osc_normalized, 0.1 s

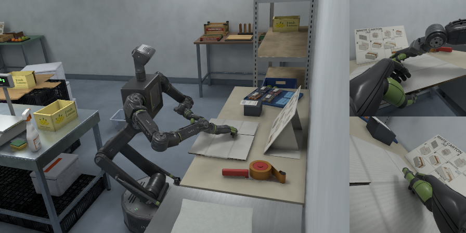R 574 -74 801, 30 21 -93, 75 54 37, 0, tips 64 96 80, 23 81 105, 4 82 110, -14 79 106, -31 68 91. L 392 -53 835, 32 -63 -71, -88 7 -46, 40, tips 15 -19 124, 21 -74 125, 4 -74 125, -13 -75 122, -28 -77 109. Base. Camera 865 -1900 1845, -29 86 -42, 96 28 -9

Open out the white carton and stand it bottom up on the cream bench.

[0.000, 0.000, 0.000, 0.000, 0.000, 0.000, 1.00, 0.000, 0.000, 0.000, 0.000, 0.000, 0.000, -0.002, 0.007, 0.000, 0.000, 0.000, 0.000, 0.000, 0.000, 0.000, 0.034, -0.003, -0.004, 0.002, 0.030, 0.002, 0.16, 0.000, 0.000, 0.000, 0.000, 0.000, 0.000, 0.000, 0.000, 0.000, 0.000, 0.000, 0.000, 0.000, 0.000, 0.000, 0.000, 0.000, 0.000]
